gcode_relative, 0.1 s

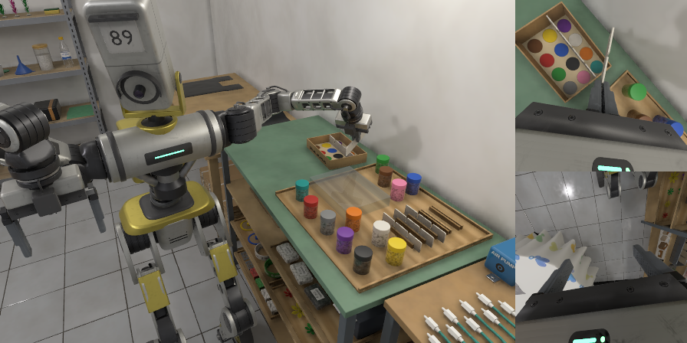R 320 -250 297, 0 0 -100, 0 100 0, 110. L 41 679 126, -24 44 -86, 88 48 0, 2. Base. Camera 919 -166 705, -77 39 -51, 47 88 -5

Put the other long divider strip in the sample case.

T2 G91 G1 X-21.6 Y-2.4 Z0.1 A0.0 B-0.1 C7.0 S0.2
